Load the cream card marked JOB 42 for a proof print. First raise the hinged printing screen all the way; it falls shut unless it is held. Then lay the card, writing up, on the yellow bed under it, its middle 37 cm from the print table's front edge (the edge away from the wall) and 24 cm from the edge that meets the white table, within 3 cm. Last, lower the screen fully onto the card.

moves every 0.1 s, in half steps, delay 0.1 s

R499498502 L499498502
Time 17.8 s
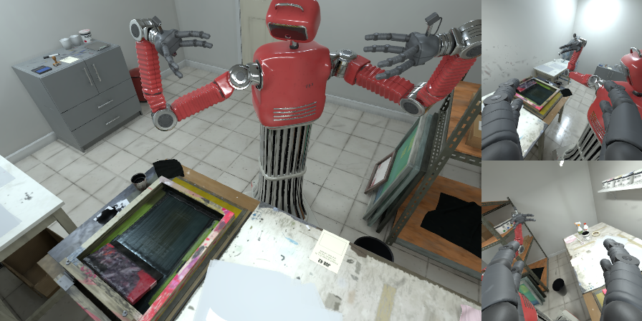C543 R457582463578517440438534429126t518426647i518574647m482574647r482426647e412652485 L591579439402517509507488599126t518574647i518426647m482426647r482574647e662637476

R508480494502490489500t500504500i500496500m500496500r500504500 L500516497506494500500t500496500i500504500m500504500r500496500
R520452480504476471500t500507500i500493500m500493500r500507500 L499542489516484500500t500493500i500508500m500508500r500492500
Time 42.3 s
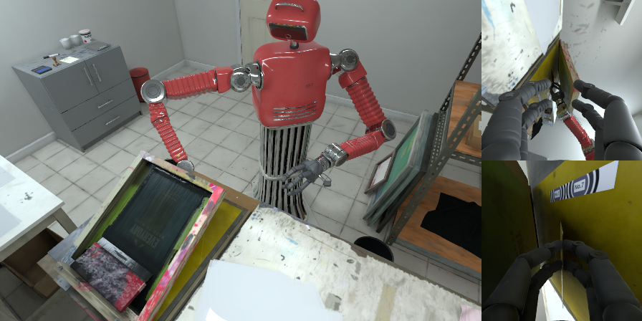C543 R408722403455554429529584546000t518496646i518507647m482506646r482495646e405633497 L536691419416519450490403479035t518526647i518475646m482475647r482525647e650691497

Rt500520488i500470482m500475485r500519490
Rt500510495i500485493m500487494r500510496
Rt500499500i500499500m500499500r500501500
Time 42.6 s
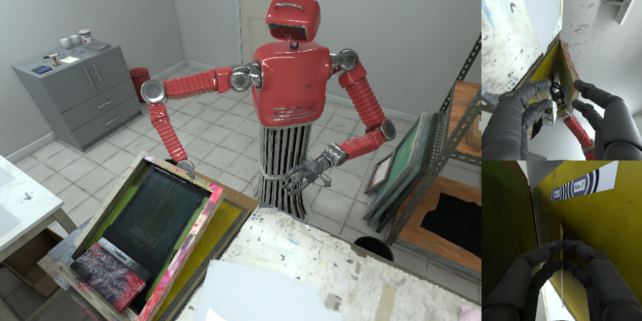C543 R408722403455554429529584546000t518496646i518507647m482506646r482495646e405633497 L536691419416519450490403479035t518526647i518475646m482475647r482525647e650691497

Ri500501500m500501500r500499500
hold
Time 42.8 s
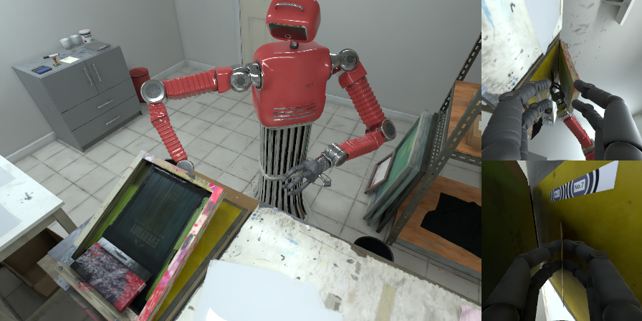C543 R408722403455554429529584546000t518494647i518508647m482508647r482494646e405633497 L536691419416519450490403479035t518526647i518475646m482475647r482525647e650691497

Rt500500499i500500499m500500499r500499499
Rt500499499i500501499m500501499
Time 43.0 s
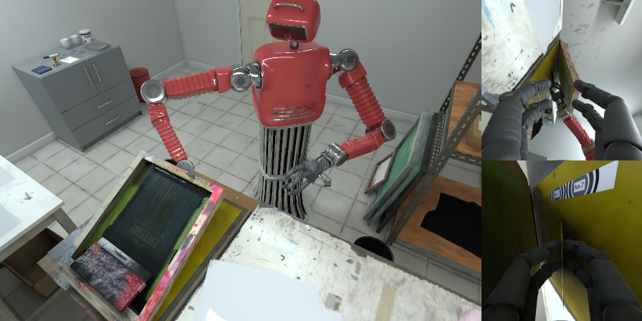C543 R408722403455554429529584546000t518494647i518509647m482509647r482493646e405633497 L536691419416519450490403479035t518526647i518475646m482475647r482525647e650691497

Rt500494499i500505499m500505499r500495499
Rt500491500i500507500m500507500r500492501
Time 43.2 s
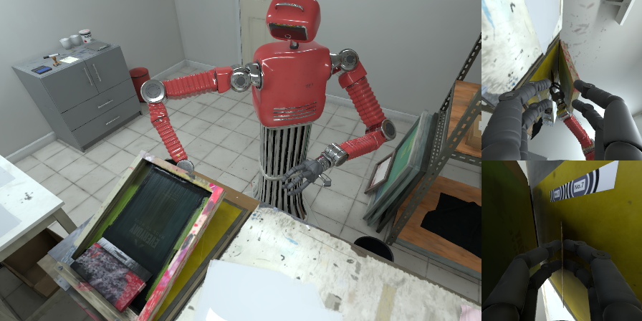C543 R408722403455554429529584546001t518493646i518509647m482509646r482493646e405633497 L536691419416519450490403479035t518526647i518475646m482475647r482525647e650691497

Rt500494501i500505500r500493501
Ri500502500m500502501r500497501
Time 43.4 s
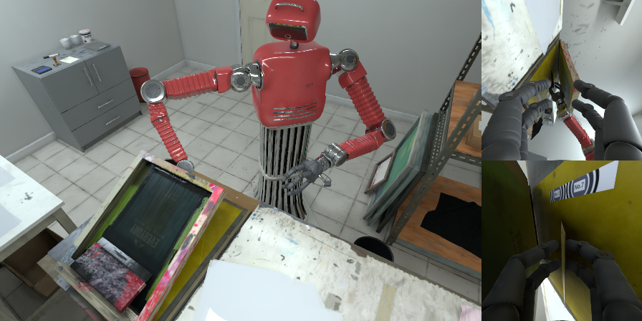C543 R408722403455554429529584546011t518487646i518514647m482514646r482488646e405633497 L536691419416519450490403479035t518526647i518475646m482475647r482525647e650691497

hold
hold
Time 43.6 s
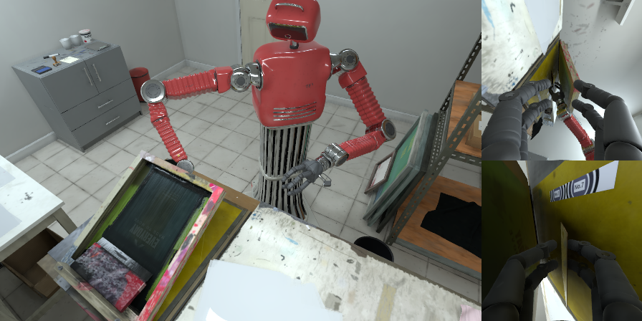C543 R408722403455554429529584546013t518486647i518515647m482515647r482486646e405633497 L536691419416519450490403479035t518526647i518475646m482475647r482525647e650691497

hold
hold
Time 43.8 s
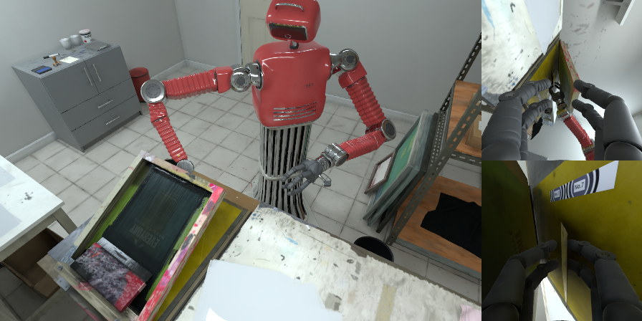C543 R408722403455554429529584546013t518486647i518515647m482515647r482486646e405633497 L536691419416519450490403479035t518526647i518475646m482475647r482525647e650691497

R505494507
R514486520
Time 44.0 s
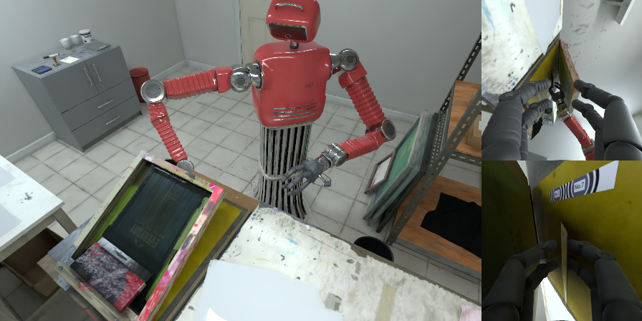C543 R408722403455554429529584546013t518486647i518515647m482515647r482486646e405633497 L536691418416519450490403479035t518526647i518475646m482475647r482525647e650691497

R522480533496498502500
R524478537495500503500
